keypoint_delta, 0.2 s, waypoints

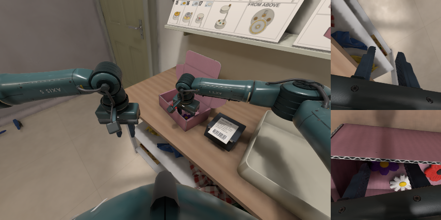R 103 442 431, 13 98 17, -79 0 61, 57. L -136 348 256, -2 100 0, -100 -2 0, 35. Base. Head 0 43. Camera 469, 0 68 73, 100 0 0

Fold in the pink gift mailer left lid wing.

R496472496 L500500500496501501505500501 B499500500
